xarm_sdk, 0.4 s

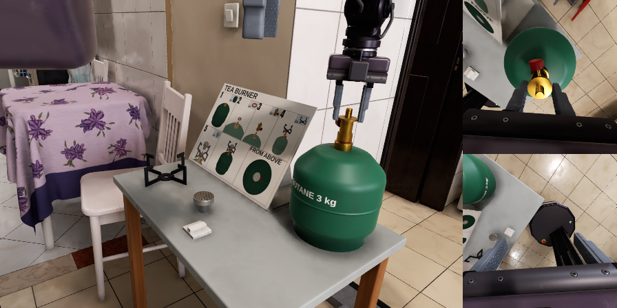R 323 -81 452, 0 0 -100, -56 -83 0, 110. L 620 91 288, 0 0 -100, 82 -57 0, 39. Camera 147 -447 450, 34 87 -36, 94 -35 4
right.set_servo_cartesian([322.8, -80.8, 452.2, -180.0, 0.3, -34.2])
right.set_gripper_position(850)
left.set_servo_cartesian([619.8, 90.6, 287.6, -179.9, -0.1, 54.9])
left.set_gripper_position(303)

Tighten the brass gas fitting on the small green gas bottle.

right.set_servo_cartesian([322.5, -80.9, 452.3, -180.0, 0.2, -34.2])
left.set_servo_cartesian([619.3, 90.4, 287.9, -179.8, 0.0, 71.6])
left.set_gripper_position(419)
